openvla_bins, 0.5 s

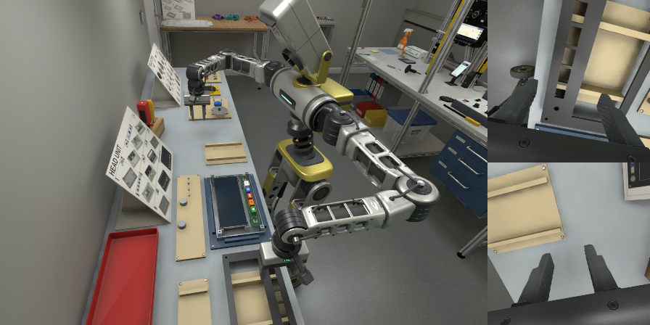R -208 -206 1183, -5 76 64, -98 8 -17, 40. L 92 295 694, -5 76 65, -98 8 -17, 76. Base. Camera 1645, 5 -76 -64

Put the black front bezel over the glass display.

128 128 128 128 128 128 92 133 156 129 127 128 128 175 128 128 128
